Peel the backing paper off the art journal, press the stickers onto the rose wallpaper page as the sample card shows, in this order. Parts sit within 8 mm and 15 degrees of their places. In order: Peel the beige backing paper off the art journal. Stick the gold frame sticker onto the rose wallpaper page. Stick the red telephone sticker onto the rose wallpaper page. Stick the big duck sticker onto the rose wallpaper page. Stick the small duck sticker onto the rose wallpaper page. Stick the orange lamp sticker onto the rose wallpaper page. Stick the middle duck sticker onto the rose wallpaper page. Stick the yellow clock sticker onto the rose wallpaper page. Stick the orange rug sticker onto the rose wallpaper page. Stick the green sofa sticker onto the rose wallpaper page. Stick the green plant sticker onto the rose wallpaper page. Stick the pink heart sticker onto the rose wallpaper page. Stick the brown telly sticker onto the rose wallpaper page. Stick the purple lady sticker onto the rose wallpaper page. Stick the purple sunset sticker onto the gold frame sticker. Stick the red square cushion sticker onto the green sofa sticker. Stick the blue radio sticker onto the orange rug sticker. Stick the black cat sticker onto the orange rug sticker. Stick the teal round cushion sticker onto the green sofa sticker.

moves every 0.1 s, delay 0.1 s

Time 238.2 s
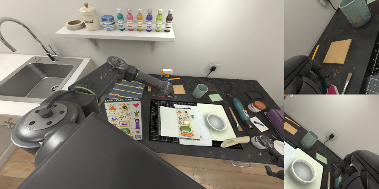C555 R623617250507596529524470592022t514515590i514563592m506537562r492534555l482533550e583582152 L550652355500600500438500421008t514476590i515447592m506463553r491464547l481465543e462572335 E531554

B506452442
B505462452
B504473466
B502487483
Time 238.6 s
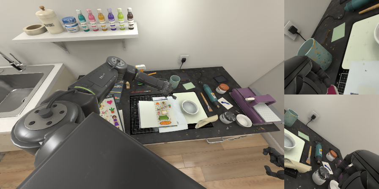C555 R622617251507595529524470592022t514515590i514563592m506537562r492534555l482533550e582583149 L549652356499600500438500421008t514476590i515447592m506463553r491464547l481465543e466572336 E531554

hold
hold
hold
hold
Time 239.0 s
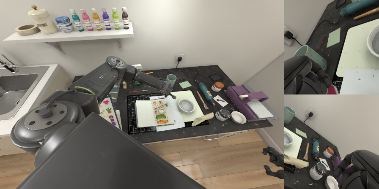C555 R623616251508595529524470592022t514515590i514563592m506537562r492534555l482533550e585583148 L550652356500600500438500421008t514476590i515447592m506463553r491464547l481465543e469572335 E531554

hold
hold
hold
hold
